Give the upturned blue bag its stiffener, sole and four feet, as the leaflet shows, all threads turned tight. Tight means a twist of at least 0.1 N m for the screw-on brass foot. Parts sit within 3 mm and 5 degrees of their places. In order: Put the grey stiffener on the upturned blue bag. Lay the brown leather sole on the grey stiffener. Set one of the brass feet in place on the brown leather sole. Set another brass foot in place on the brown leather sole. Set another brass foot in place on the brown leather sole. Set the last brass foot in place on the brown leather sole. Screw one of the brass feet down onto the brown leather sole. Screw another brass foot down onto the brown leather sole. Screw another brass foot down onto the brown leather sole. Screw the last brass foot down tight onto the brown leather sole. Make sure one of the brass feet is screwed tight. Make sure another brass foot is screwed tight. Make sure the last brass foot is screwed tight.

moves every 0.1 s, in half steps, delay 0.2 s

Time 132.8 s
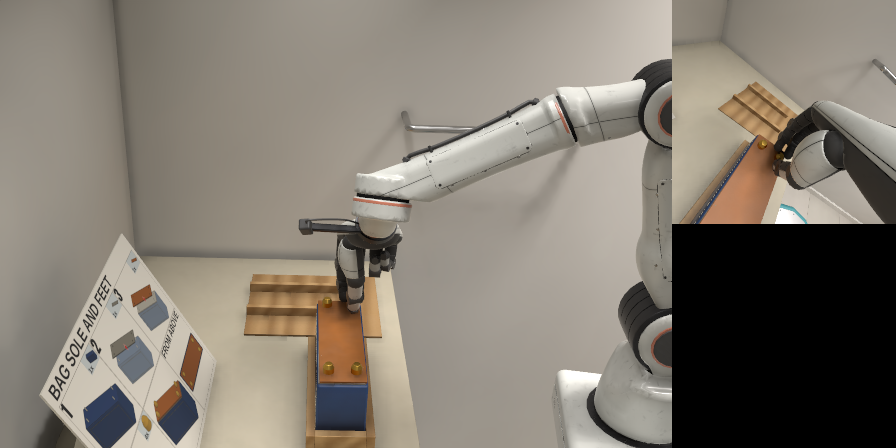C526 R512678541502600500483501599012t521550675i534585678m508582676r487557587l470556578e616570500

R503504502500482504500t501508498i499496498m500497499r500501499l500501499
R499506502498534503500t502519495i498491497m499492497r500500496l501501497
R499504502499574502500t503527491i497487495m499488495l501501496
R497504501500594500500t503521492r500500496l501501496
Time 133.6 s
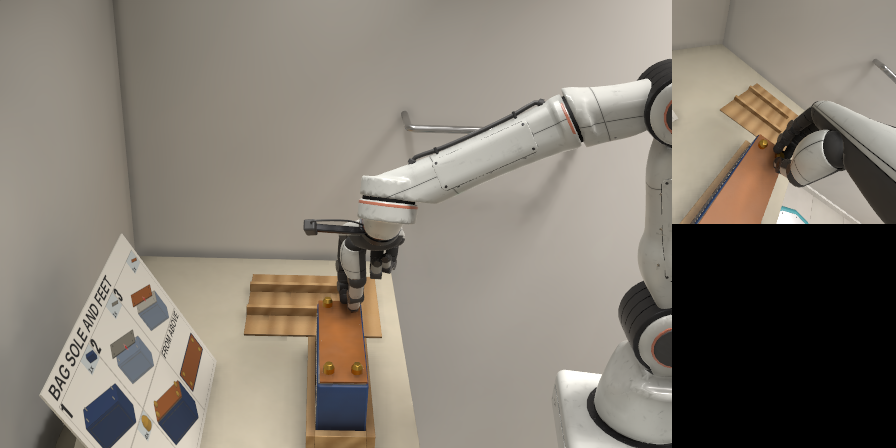C526 R512678540499600500501500600004t521555675i533581677m508581676r486557588l470557579e612571500

R500506504498618499500
R501506503498612499500t502515495i498492497m500494498l500500498
R501504503497572498500t501505498i499497499m500498499r500500501l500500501
R502500501497520498500t500499500i500501500m500501500r500500502
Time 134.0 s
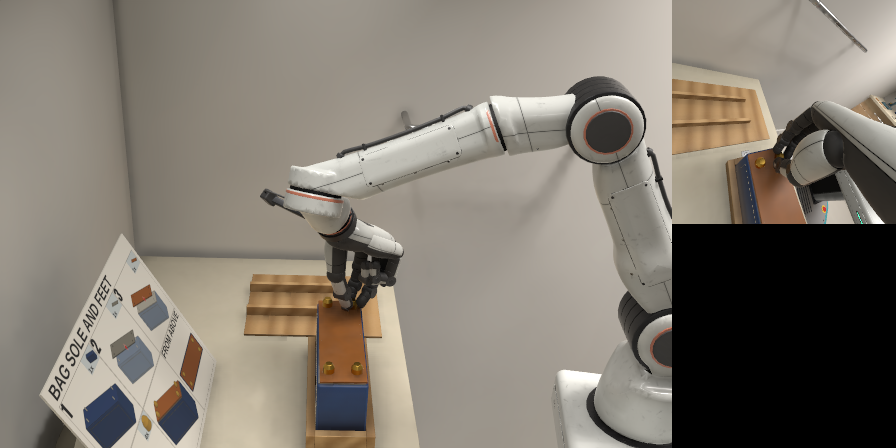C526 R512678541499600501574500567004t521555675i534579677m509581676r486558584l470557576e589580503

R504498500498456499500t500499500i500502500m500501500
R504498497500408500500t500499500i500502500m500503500
R504496497502390501500i500502500
R503496499502386501500
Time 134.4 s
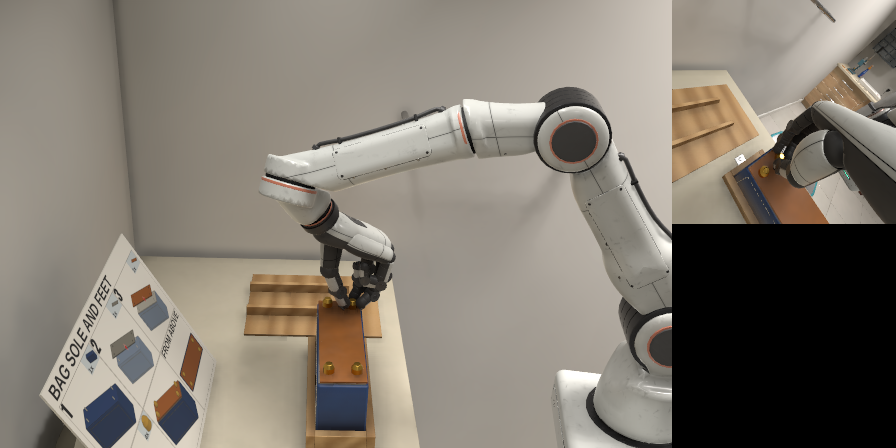C526 R512678541500600499584500555007t521552675i534581678m509581676r486558585l469557577e584582505

R503496499502394501500
R503496499502396501500t500498501i500501501m500503502r500500503l501499503
R504496500503400504500t500496501i500497500m500498501r500499509l501498508
R506496501501404503500i500496500m500498501
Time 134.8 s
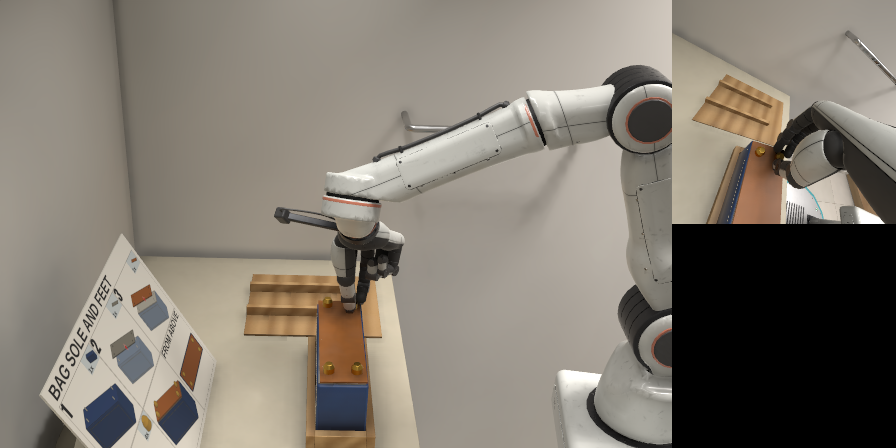C526 R512678541501600499516501599010t522552675i534583678m509584676r486558585l469557577e606573500

R503498502501414503500i500495500m500496500
R501502503501452503500t500501500i499499500m501500500
R502504501500500504500t501512497i498495498m500496498r499501498l500501498
R500506500498548503500t502522493i498491496m499492496r500500496l501500496
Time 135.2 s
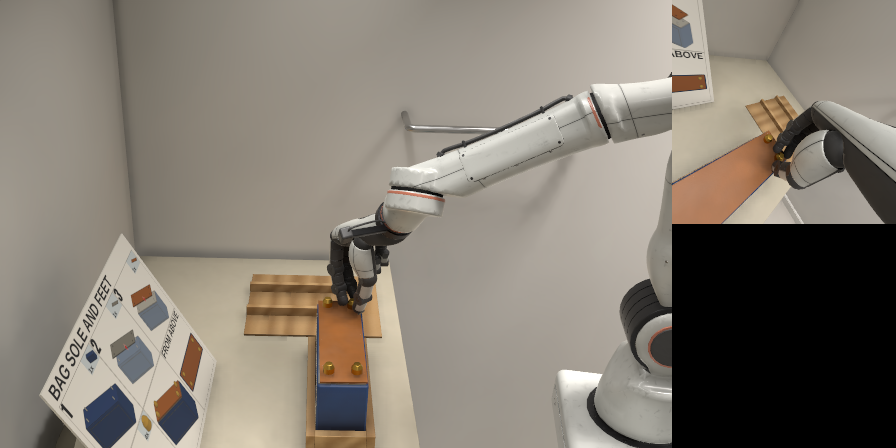C526 R513678541502600500446501584012t521548676i534581678m509583678r486557594l470555584e626569499

R497504501499580502500t503525491i497487495m499489495r500500496
R497504501500596500500t503521492r500500496l501501496
R497504501498604499500t502516495i498491497m500492497r500500496l501501496
R499504502498608499500t502515495r500500496
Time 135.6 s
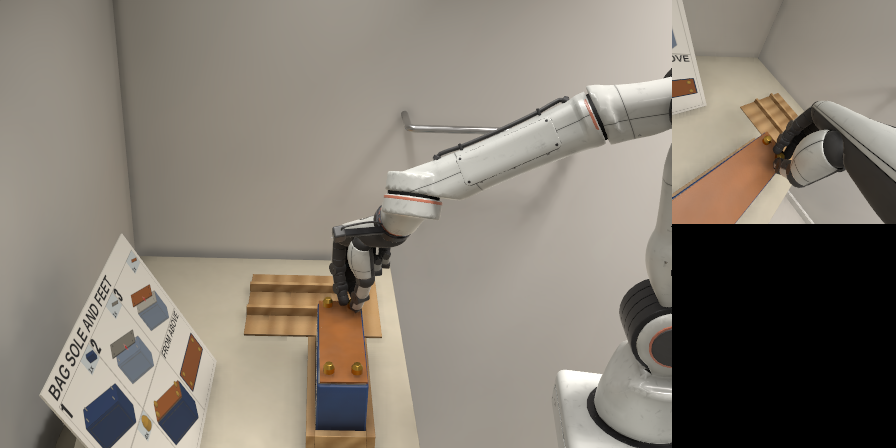C526 R513678540499600500469500595005t521554675i534579677m508581677r486557590l470556581e621570500

R499504502498610499500r500501496l500501497
R499506502498616499500t502512496i499494498m500493497r499501496l500501497
R501506503497618498500t501508498i499496499m500495498
R501506503497604498500r499502499l500500499
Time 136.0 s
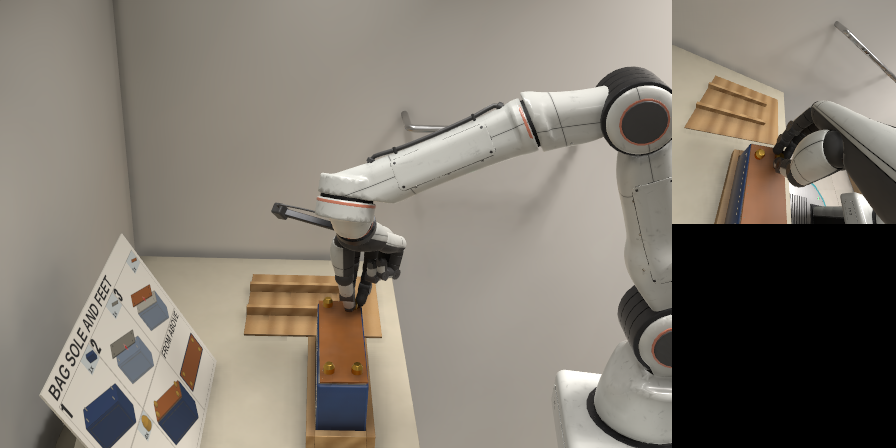C526 R512678541499600501545500589004t521555675i534579677m509581677r486557586l470557577e598575501

R502506501498558499500t501507498i499497499m500496498l500500501
R503506499498520499500
Rt501504499i499498499m500498499r500500502l501500502
R501506498t500502500i499500500m500499500r500500503l501499502
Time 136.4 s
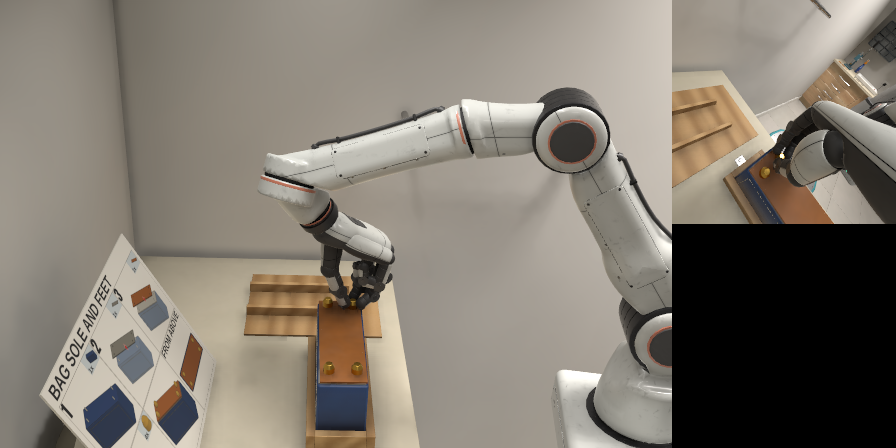C526 R512678541500600501591500542005t521554675i534579678m509581677r486559583l469558575e582584506

Rt500501500m500499500r500500501
R503502499t500501500i500499500m500499500r500500499l500500499
R503500499500484500500t500500499i501500500m500500499r500500498
R501498498500438500500t500499500i500501500m500501500
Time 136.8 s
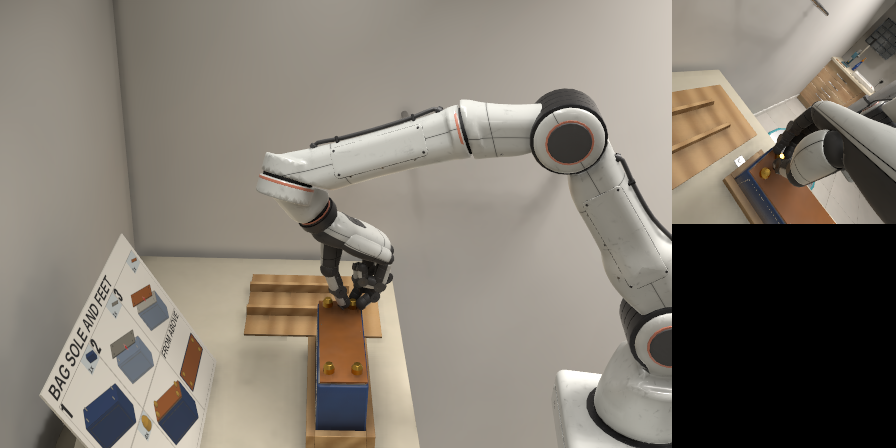C526 R512678541500600500591500541006t521553676i533579678m509582677r486559586l469557577e581584507

R502496497501400498500t500498500i500502500m500502500
R504496497502390501500t500498500i500502500m500502500
R503496499502390501500t500498500m500502500
R503496499502394501500i500501500
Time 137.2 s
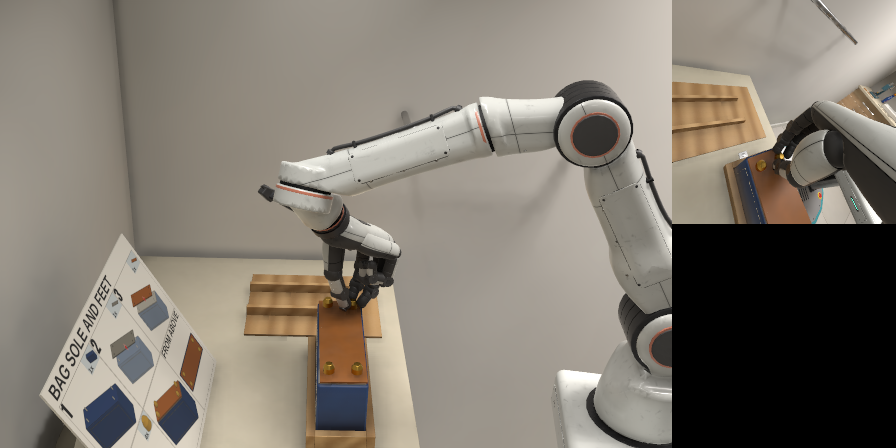C526 R512678541501600499566500575009t521551676i534581678m509583677r486559584l469557576e590579503

R503496499502396501500t500500501i500498500m500500501r500498510l501498508
R504496500501400503500t500502501i500496500m500497501
R503498502501404503500t500503501r500499508
R503500502501428503500t500504500i499501500m500495500
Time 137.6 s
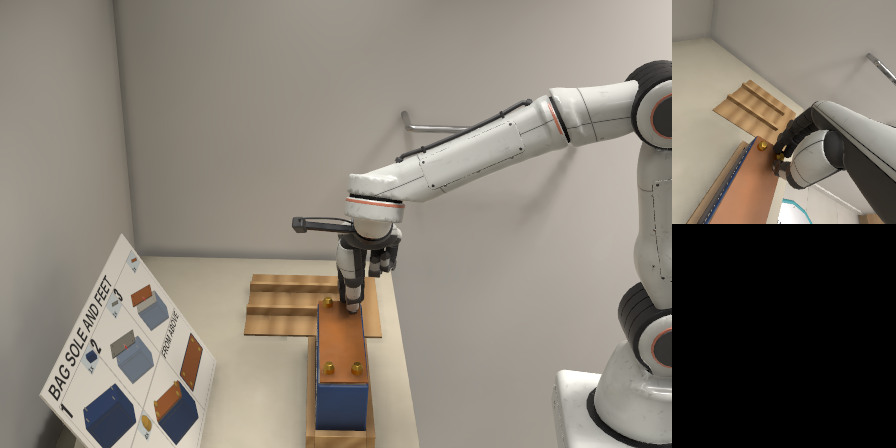C526 R512678541502600500490500599012t521550676i534582678m509585677r486558586l469557578e614571500

R503504502500466504500t499500500i499499500m500499500
R502506501500514504500t500509497i498494498m500496498r500501498l500500499
R499506502499560502500t500519493i498487496m499491495r500500496l501500496
R497506501499588502500t502526490i497485494m499487494r500500496l501501496
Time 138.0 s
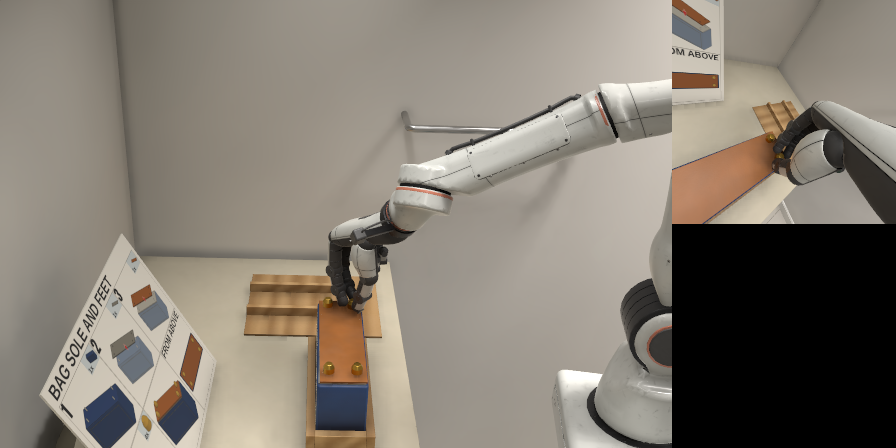C526 R513678541501600500441500581008t523552677i534581678m509582678r486557594l470555584e628569499

R496504503500600500500t502522491i497487495m499488494r500500496l501501496
R498504503498604499500t502518494i498490496m500490496r500500496l501501496
R498506503498608499500t502512496i499494498m500493497r500500496
R501506503498612499500t501507498i499496499m500496498r500501496l500501497
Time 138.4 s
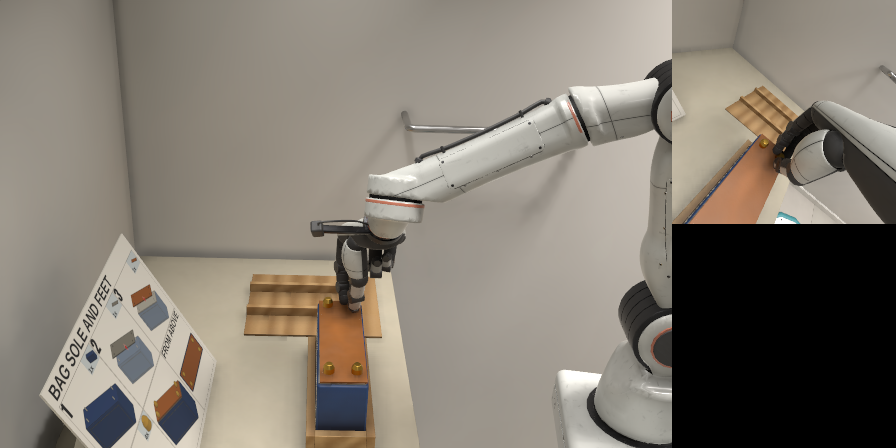C526 R512678540499600500493500600003t521555676i533578677m508581677r486557589l470556580e614571500

R501506503498616499500t501503499i499499500m500498499r499502498l500501499
R501508503498620499500r499501500l500500501
R501506503497590496500t500502500i500499500m500499500r500500501
R502502501497544496500t500501500i500499500m500499500r501499501l501499500
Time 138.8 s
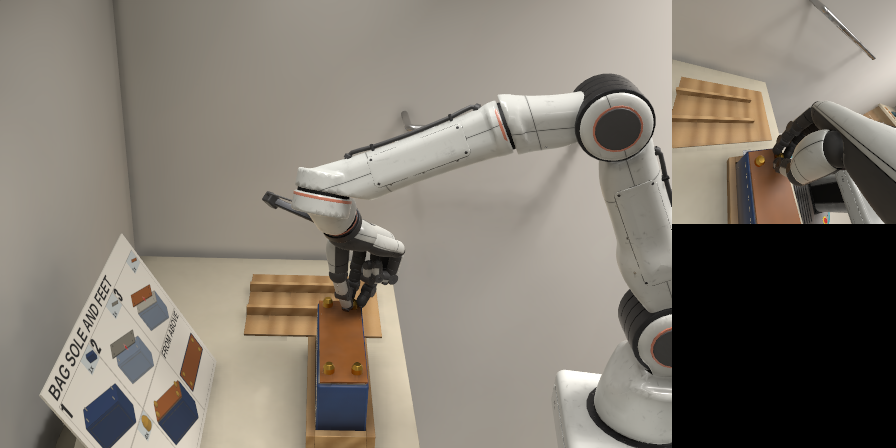C526 R512678541499600501568500573005t521554676i534578678m509581677r486558585l470557576e591578503

R503500499498482499500t501500500i500501500m500501500
R503498499500424500500t501499500i500502500m500502500
R504498497500394500500i500503500m500503500
R502498497500388500500t499497499i500503499m500504500
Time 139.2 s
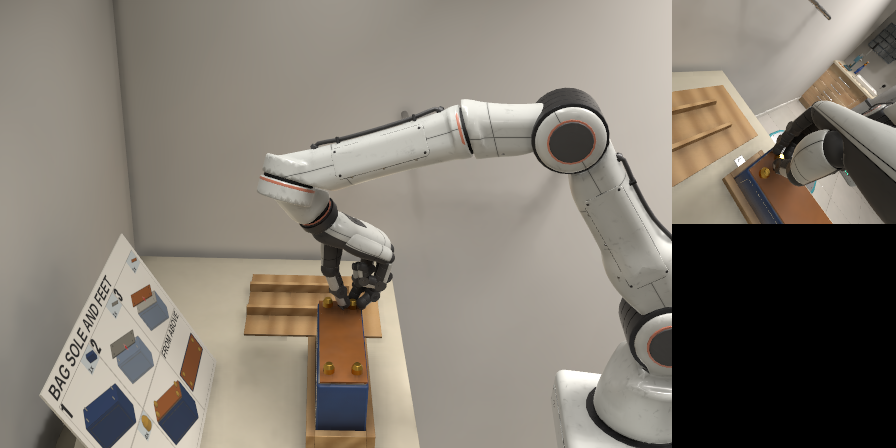C526 R512678541500600500587500549006t521552676i534579678m509582677r487557586l470557577e583583505

R504496497502390501500i500503499m500502500
R503496499502394501500m500500499
R503496499502396501500t499502501i500498501m500497501r499500508l500499508
R503496502501402503500t499502501i500498501m500496501
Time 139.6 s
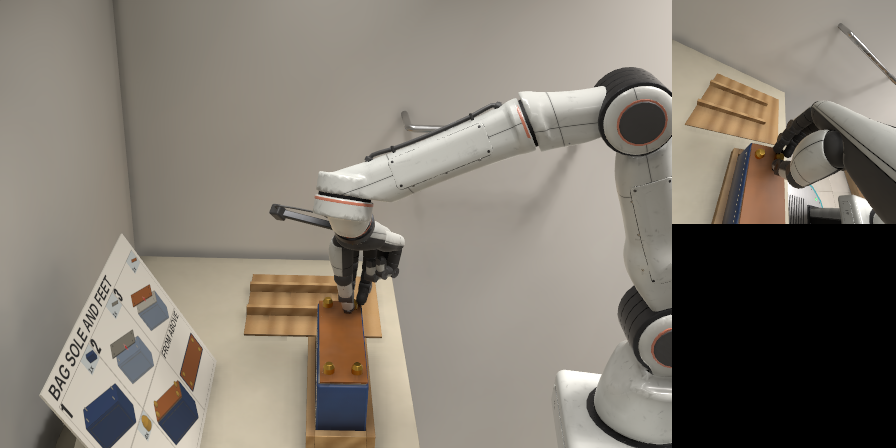C526 R512678541501600499534500594012t522551676i534582678m509585677r487557586l470557577e604573500

R505496503501408503500i500497501
R503500502500438504500t500504500i500494500m500501500
R502504501500480504500i500499499
R500506500501530503500t500502500
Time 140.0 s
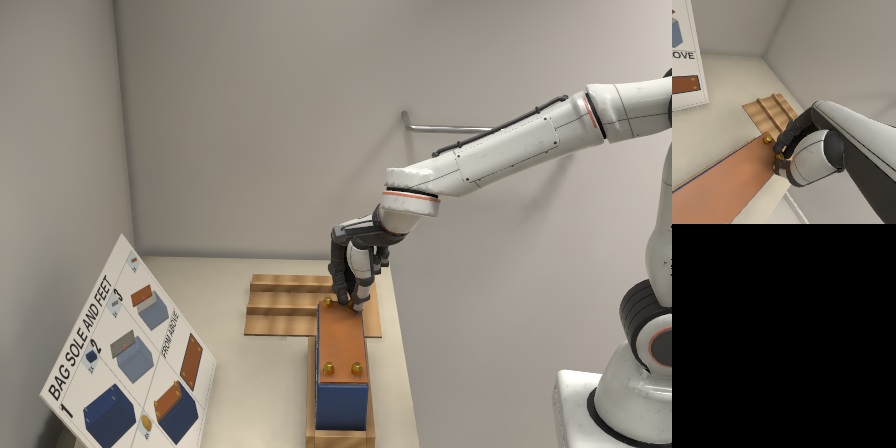C526 R513678541502600500450501587010t521551676i534582678m509582678r486557594l470555584e625569499

R499506502499572502500t501507497i498495498m500494498r500500499l500500499
R496506503499594502500t502504498m500494498r500500497l500500497
R496506503500600500500r500500496
R496504503498606499500t503504499i499496499m500497499l501501497
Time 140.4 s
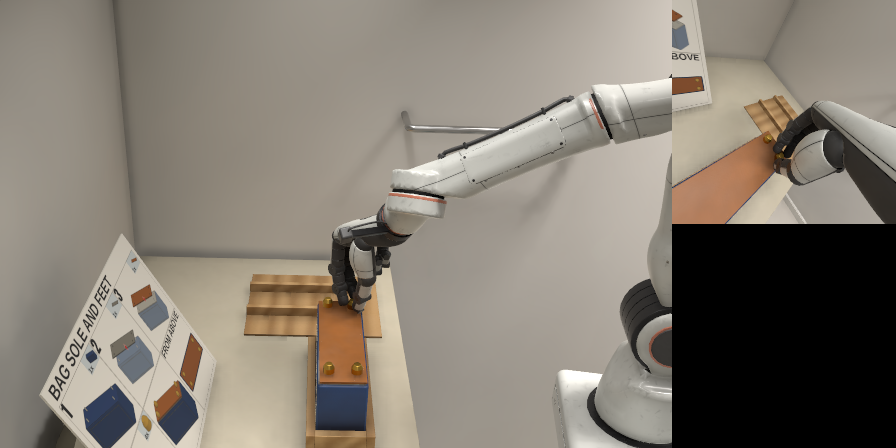C526 R513678540500600500463500593008t520553676i534581678m509584678r486557594l470555585e623569499

R499504502498612499500t503505499r500501498
R499506502499614497500t503506499
R499506502499618497500
R498506503498616499500t502505499i500498500m500498500
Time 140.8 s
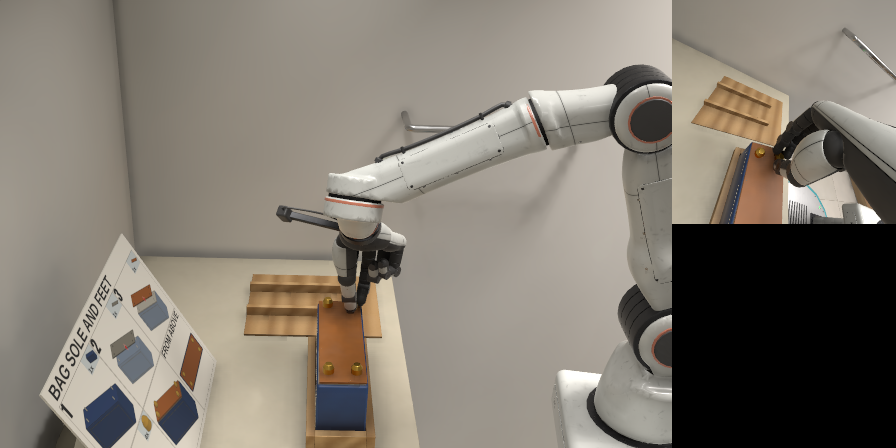C526 R512678541499600500538500593006t520552676i534579678m509581677r486557590l470556581e601574501

R501504503498574499500t501502500i500499500m500499500
R501502503497524498500t500499500i500501500m500500499
R502498501498464499500t500498500i500502500m500501500
R503498499500412500500t500498500i500503500m500502500
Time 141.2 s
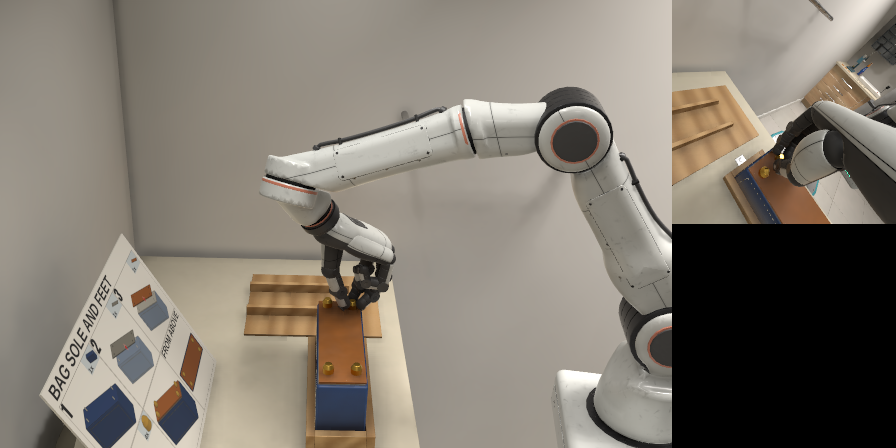C526 R512678541500600501590500543007t520552676i534578678m509582678r486558589l470557581e582584506

R504496497500390500500t500497500i500503500m500503500
R504496497502388501500t500497500i500503500m500503500
R501496498502392501500i500502500
R503496499502394501500i500502500
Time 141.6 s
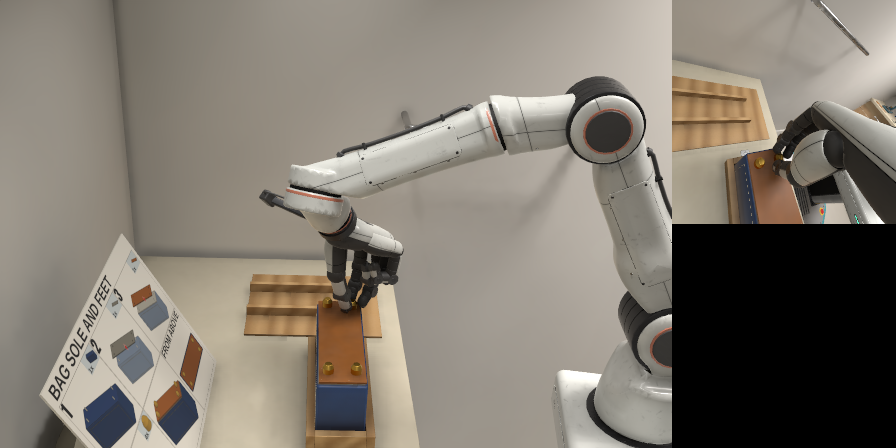C526 R512678541500600499565500576011t520550676i534581678m509583678r486558589l470557581e594577502

R504496500502400501500t501505500i500495500m500496500r500499504l500499504
R506496501501404503500
R503498502500414504500i500497500m500495500
R503502502500450504500t500504500i499501499m500495500
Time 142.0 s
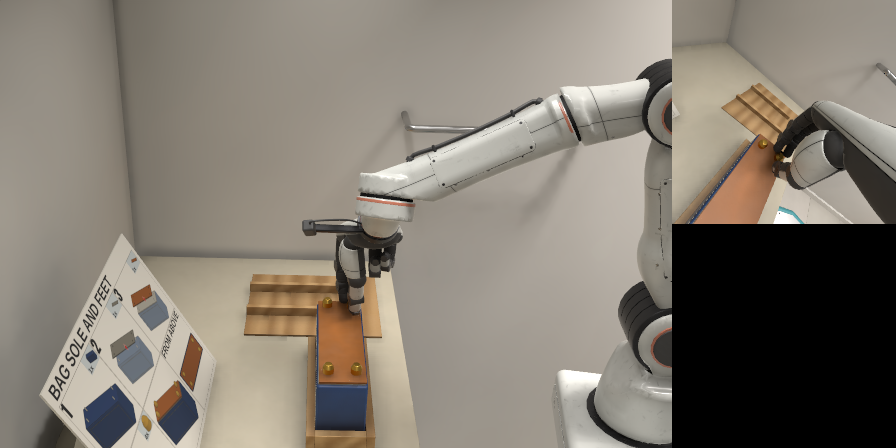C526 R513678540502600500479501598014t521548676i534583678m509585678r486558590l470556581e617570500

R501504503501494503500t500499500i499498499m500501500
R499506502499542502500t500506498i499493498m500499499r500500499l500500499
R497506501499580502500r500500497l500500497
R497504501500596500500m500497499r500501497
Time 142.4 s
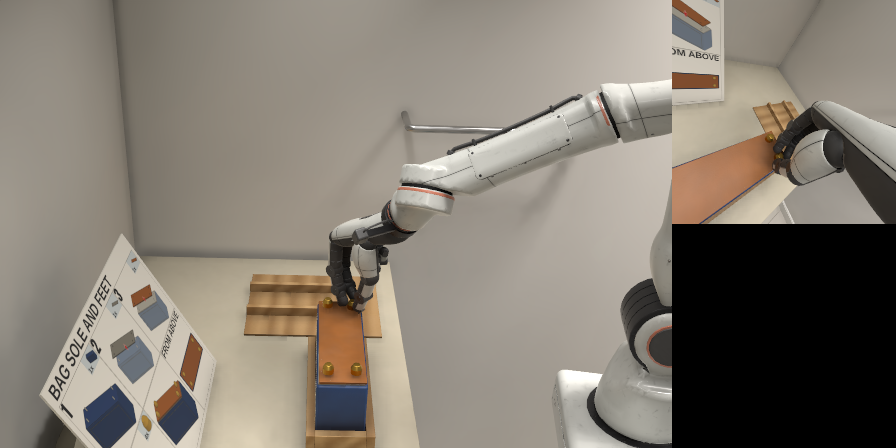C526 R513678541501600500443500582008t521552677i534582678m509580678r486557593l470555585e627569499

R496504503500602500500t503505499i499496499r500501497l501501497
R496504503500606500500
R498504503498612499500
R498506503498614499500
